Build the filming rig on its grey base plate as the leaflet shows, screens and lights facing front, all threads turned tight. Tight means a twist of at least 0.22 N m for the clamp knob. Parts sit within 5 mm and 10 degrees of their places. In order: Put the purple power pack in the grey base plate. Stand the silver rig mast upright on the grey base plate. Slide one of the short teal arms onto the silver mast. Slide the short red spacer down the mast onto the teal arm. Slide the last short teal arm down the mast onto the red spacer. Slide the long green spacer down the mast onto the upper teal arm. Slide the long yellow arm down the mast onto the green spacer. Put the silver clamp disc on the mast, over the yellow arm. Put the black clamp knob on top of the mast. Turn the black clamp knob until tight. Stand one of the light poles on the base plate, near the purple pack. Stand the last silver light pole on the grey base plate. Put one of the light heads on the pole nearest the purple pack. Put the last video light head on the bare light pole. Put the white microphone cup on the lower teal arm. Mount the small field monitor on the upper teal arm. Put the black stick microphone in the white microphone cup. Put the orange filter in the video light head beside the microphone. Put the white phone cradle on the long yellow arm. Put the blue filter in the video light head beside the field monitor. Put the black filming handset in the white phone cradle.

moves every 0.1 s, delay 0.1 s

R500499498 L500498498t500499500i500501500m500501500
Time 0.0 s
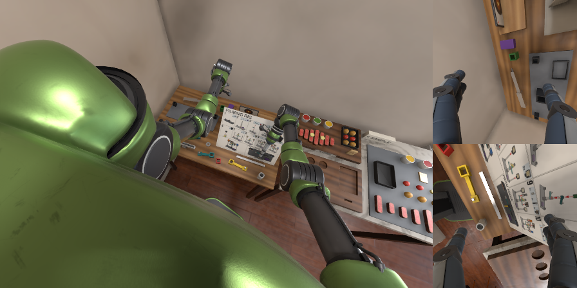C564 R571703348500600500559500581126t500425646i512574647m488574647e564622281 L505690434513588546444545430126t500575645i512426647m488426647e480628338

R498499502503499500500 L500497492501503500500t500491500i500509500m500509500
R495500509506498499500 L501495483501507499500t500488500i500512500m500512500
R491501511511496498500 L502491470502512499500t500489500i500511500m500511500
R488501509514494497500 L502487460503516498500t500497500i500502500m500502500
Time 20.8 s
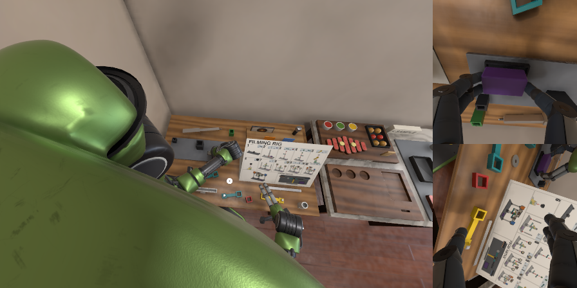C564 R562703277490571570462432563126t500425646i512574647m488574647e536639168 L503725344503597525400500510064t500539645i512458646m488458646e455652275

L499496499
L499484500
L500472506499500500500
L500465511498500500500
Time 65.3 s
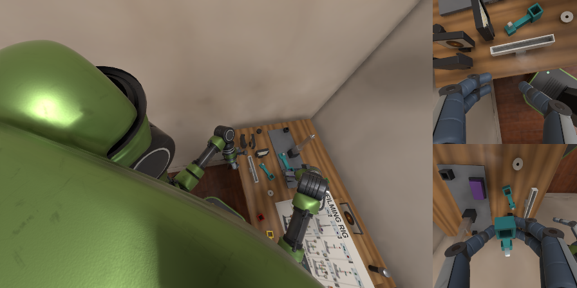C564 R587680303489592539404500472026t500479644i512522646m488522646e545651203 L529710330540591510492515401046t500532645i512470646m488470646e456652273

R533462544500503499500i500486495 L499500499
R533463544501503499500
R534466545501504500500
R535470547501504500500
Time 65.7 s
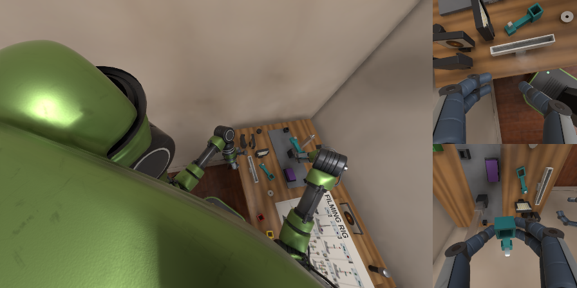C564 R600666321491592539403500476026t500478645i512522646m488522646e555651224 L529710330540591510492515401046t500532645i512470646m488470646e456652273

R536475548500504500500
R536481548500503499500t500518493i500485495m500484494
R532490543500503499500t500520492i500483494m500482493
R527497536t500523490i500481493m500480492
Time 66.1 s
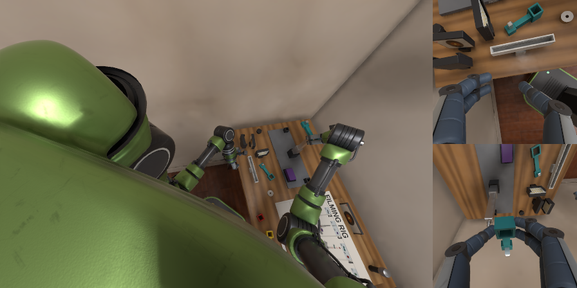C564 R613657337492592539402500480026t500478645i512522646m488522646e565646244 L529710330540591510492515401046t500532645i512470646m488470646e456652272

R519503525501502500500t500524490i500480493m500479492
R512506515
R506506507
R502504503t500518494i500484495m500483494
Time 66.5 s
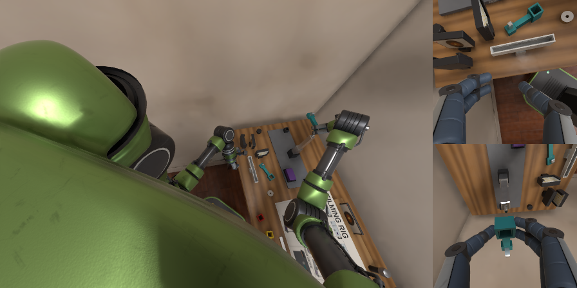C564 R620657348493592539402500482026t500479644i512522646m488522646e570641252 L529710330540591510492515401046t500532645i512470646m488470646e455652272

R501502501t500516495i500486496m500485495
hold
hold
hold
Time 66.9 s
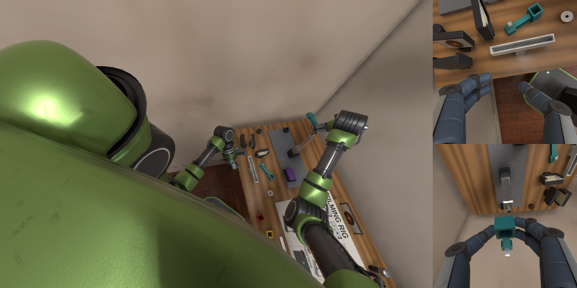C564 R621659349493591540402500483026t500478645i512522646m488522646e570641253 L529710330540591510492515401046t500532645i512470646m488470646e456652272

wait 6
R500498498
hold
hold
R499499499
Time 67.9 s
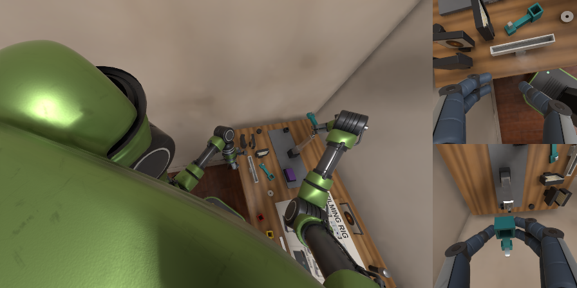C564 R621658349493591540402500483026t500478645i512522646m488522646e570641253 L529710330540591510492515401046t500532645i512470646m488470646e456652272

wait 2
R495504492501499501500
R492509486502498501500
R493514486502498501500
R495515491
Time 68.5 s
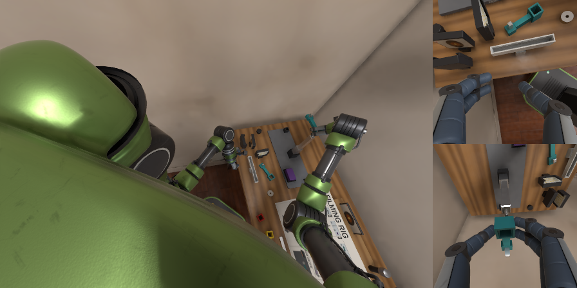C564 R620660347492591541402500482026t500478645i512522646m488522646e569642251 L529710330540591510492515401046t500532645i512470646m488470646e456652272

R498514496
R499513499
R500512499
R500514499
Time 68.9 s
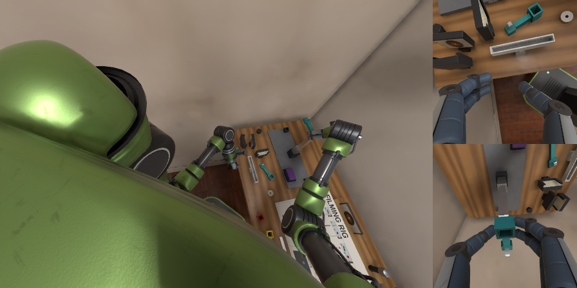C564 R619666345491591541402499481026t500478645i512522646m488522646e568644247 L529710330540591510492515401046t500532645i512470646m488470646e456652272

R500525499
R499539499
R499548498
R499550499501500500500
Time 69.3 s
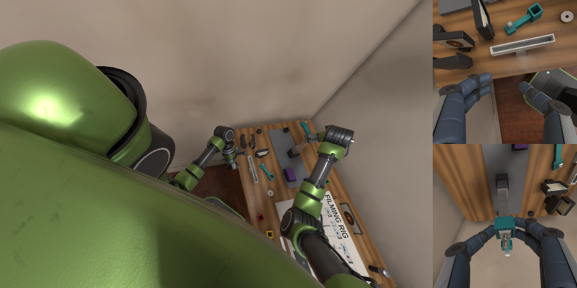C564 R619673345491591541402499481026t500478645i512522646m488522646e567645245 L529710330540591510492515401046t500532645i512470646m488470646e456652272

R499548499
R499546499t500519493i500484495m500483494
R500540499t500522491i500482493m500481492
R500534498t500524490i500480493m500479492
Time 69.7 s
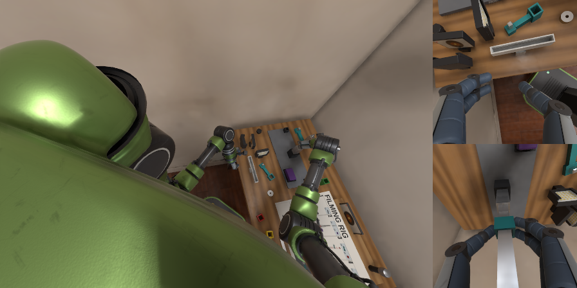C564 R619690345491590542402499481026t500478645i512522646m488521646e566646243 L529710330540591510492515401046t500532645i512470646m488470646e456652272

R499524499
R499515499t500518493i500485495m500484494
Rt500516494i500486495m500486495
hold
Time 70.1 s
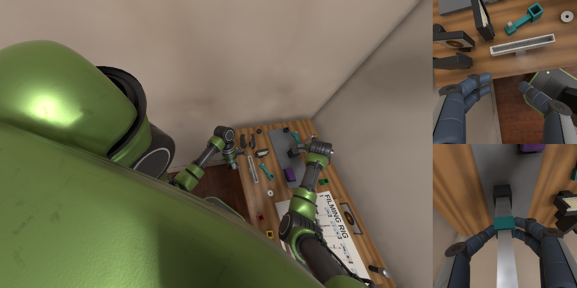C564 R619701345491590542402499481026t500478645i512522646m488521646e565646243 L529710330540591510492515401046t500532645i512470646m488470646e456652272

hold
Rt500513496i500490497m500489496
Rt500504499i500496499m500496499
R500499499t500499500i500501500m500501500
R500498498t500498500i500502500m500502500
R500493496t500497500i500503500m500503500
R501487493t500496500i500504500m500504500
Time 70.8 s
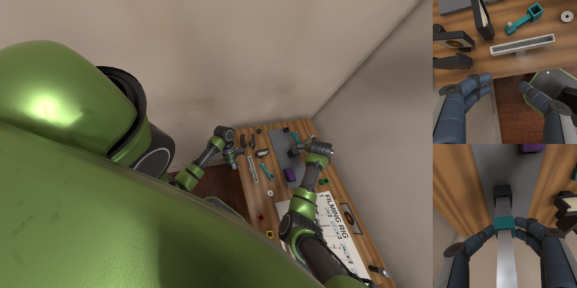C564 R619701345491590542402499481031t500476645i512524646m488523646e565646243 L529710330540591510492515401046t500532645i512470646m488470646e456652272

R500479489t500492500i500508500m500508500
R499476484
R494477477
R488482470
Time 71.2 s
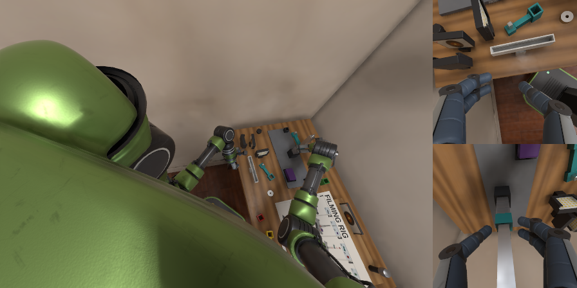C564 R619694341491590542402499481045t500468645i512531646m488530646e564647240 L529710330540591510492515401046t500532645i512470646m488470646e456652272

R479491462
R472499455
R466506450
R463510448
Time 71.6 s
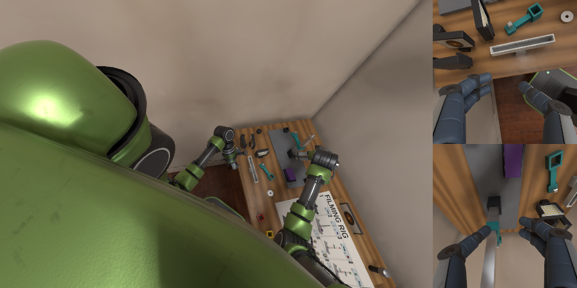C564 R612691328491590542402500481047t500467645i512532646m488532646e558650229 L529710330540591510492515401046t500532645i512470646m488470646e456652272

R462512447
R461512447
R462513447500498500500
R462515446499497500500
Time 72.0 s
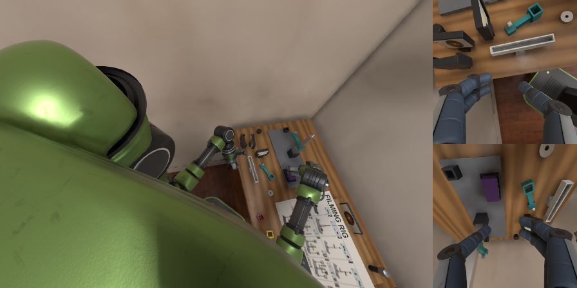C564 R599695310491590542402500481047t500467645i512532646m488532646e548652210 L529710330540591510492515401046t500532645i512470646m488470646e456652273

R463517446499496500500
R464519447499494500500
R465521447500493500500
R466522447500492500500
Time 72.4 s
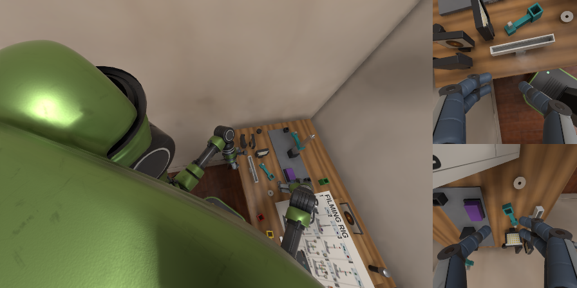C564 R586702292489591541403500475047t500467645i512532646m488532646e538648190 L529710330540591510492515401046t500532645i512470646m488470646e456652273

R466523447499492500500
R467524447499493500500
R467524447499493500500
R468525447500494500500
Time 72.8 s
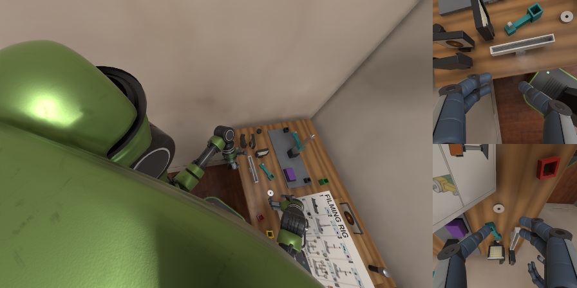C564 R575710274486591539406500467047t500467645i512532646m488532646e530640173 L529710330540591510492515401046t500532645i512470646m488470646e456652273

R470524449500494500500
R472522453500495500500
R477518461500496500500
R482514470500497500500
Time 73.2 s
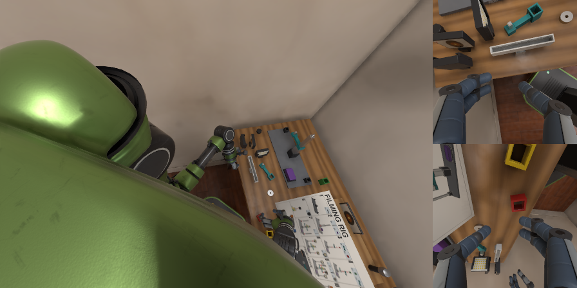C564 R565718257484591538408500460047t500467645i512532646m488532646e523631161 L529710330540591510492515401046t500532645i512470646m488470646e456652273

R488509481
R493505490
R497502496
hold
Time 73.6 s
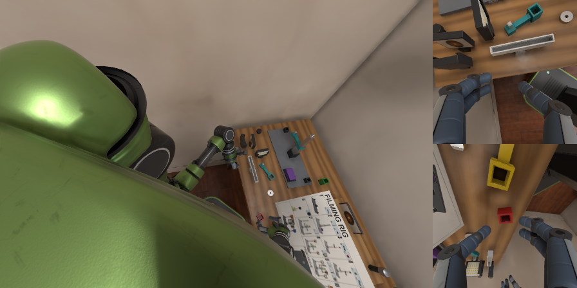C564 R561721251483591537409500459047t500467645i512532646m488532646e521626156 L529710330540591510492515401046t500532645i512470646m488470646e456652273

hold
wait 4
R500500501
hold
hold
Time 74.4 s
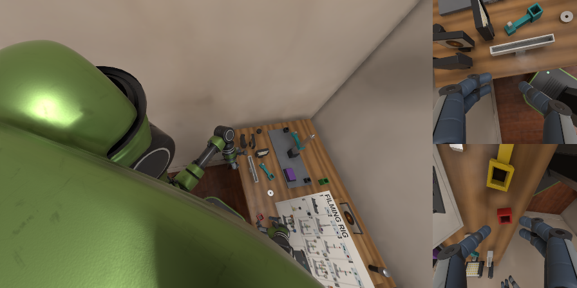C564 R561721251483591537409500459047t500467645i512532646m488532646e521626156 L529710330540591510492515401046t500532645i512470646m488470646e456652273

hold
R497510502t500497500i500503500m500503500
R495520505499500499500
R495525508t500497500
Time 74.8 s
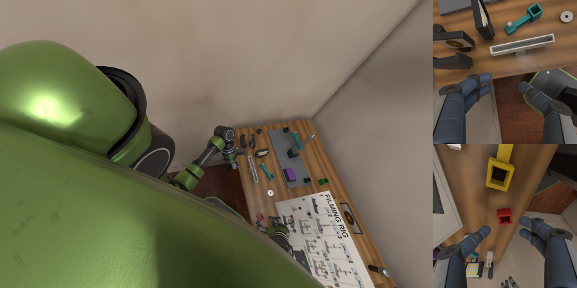C564 R561722251483591537409500459048t500467645i512532646m488532646e523627156 L529710330540591510492515401046t500532645i512470646m488470646e456652273

R496523509
R497519508
R497515506
hold
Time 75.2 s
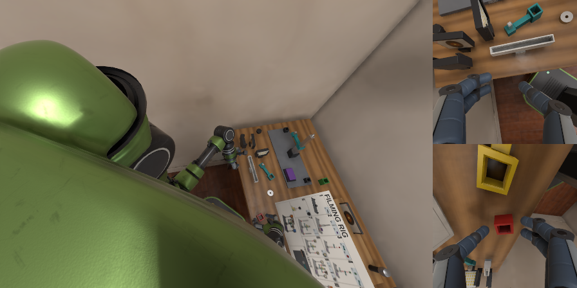C564 R558730254483592536409500458053t500464645i512534646m488534646e541631155 L529710330540591510492515401046t500532645i512470646m488470646e456652273

R498503502
hold
hold
hold
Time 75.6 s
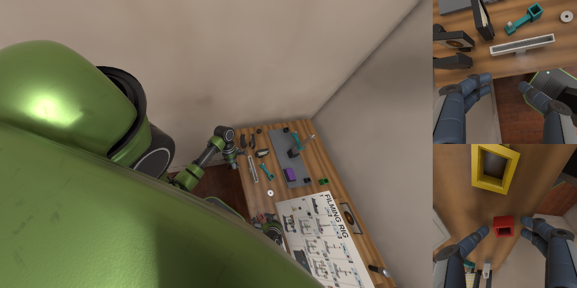C564 R558732255484592537409500459053t500464645i512534646m488534646e544632157 L529710330540591510492515401046t500532645i512470646m488470646e456652273

R500501500t500504500i500496500m500496500
Rt500505500m500495500
Ri500496500
Rt500505500i500496500m500495500
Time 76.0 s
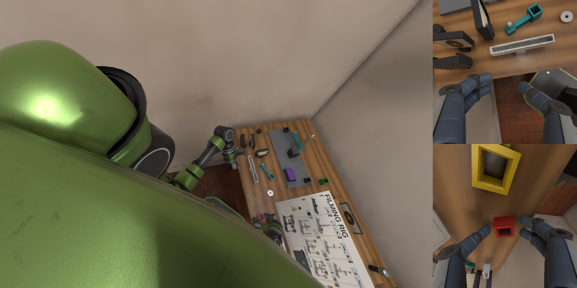C564 R558732255484592536409500459047t500468645i512532646m488531646e544632157 L529710330540591510492515401046t500532645i512470646m488470646e456652273

Rt500504500i500496500m500496500
Rt500504500i500496500m500495500
Rt500504500i500496500m500496500
Rt500504500i500496500m500496500
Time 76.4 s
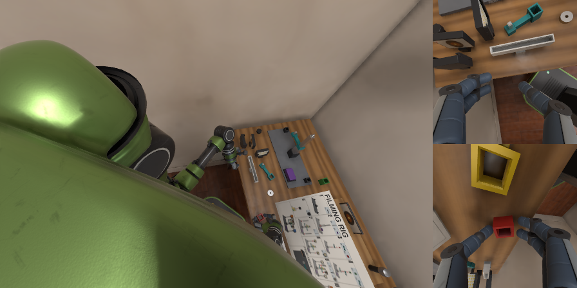C564 R558732255484592536409500459039t500472645i512530646m488527646e544632157 L529710330540591510492515401046t500532645i512470646m488470646e456652273

Rt500504500i500496500m500496500
Rt500504500i500496500m500496500
Rt500504500i500496500m500496500
Rt500499500i500496500m500501500
